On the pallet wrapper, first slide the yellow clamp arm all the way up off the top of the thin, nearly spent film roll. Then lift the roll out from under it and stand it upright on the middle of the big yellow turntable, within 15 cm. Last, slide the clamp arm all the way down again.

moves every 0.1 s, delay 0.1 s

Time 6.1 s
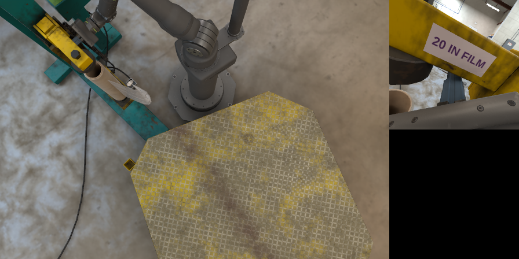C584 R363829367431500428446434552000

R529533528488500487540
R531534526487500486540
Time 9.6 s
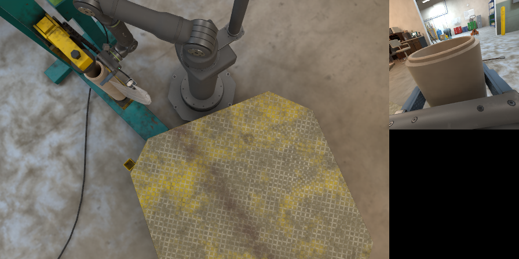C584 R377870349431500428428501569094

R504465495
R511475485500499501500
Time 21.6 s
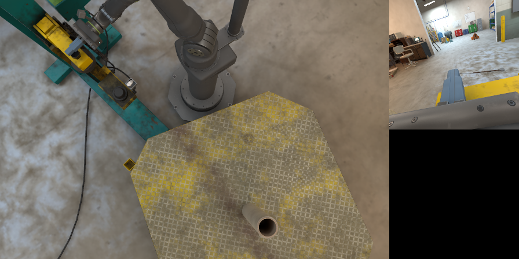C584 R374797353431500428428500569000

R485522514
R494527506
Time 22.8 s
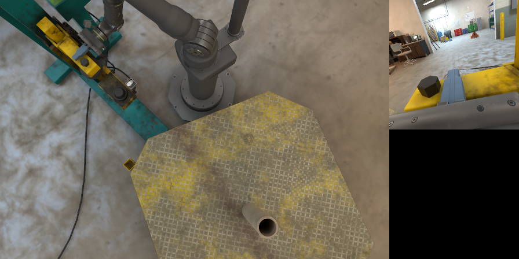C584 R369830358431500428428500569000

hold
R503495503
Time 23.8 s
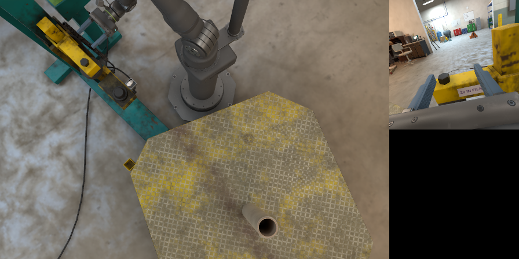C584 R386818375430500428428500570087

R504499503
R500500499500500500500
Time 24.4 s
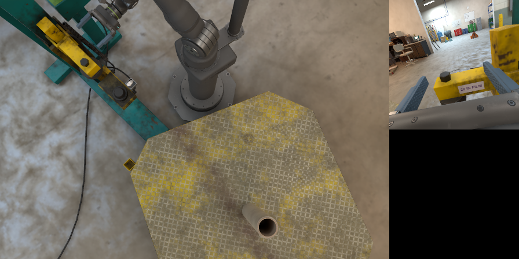C584 R388817377431500428428500569110

hold
hold
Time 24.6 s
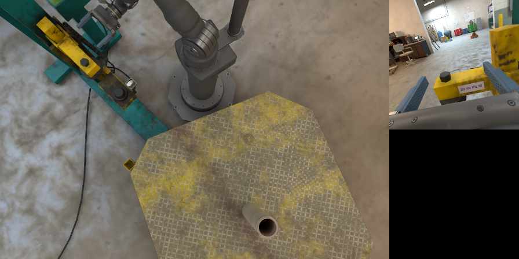C584 R388817377431500428428500569110

hold
hold
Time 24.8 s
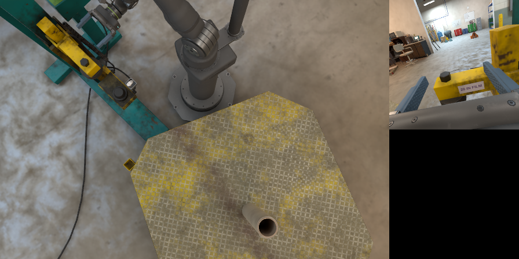C584 R388817377431500428428500569110

done
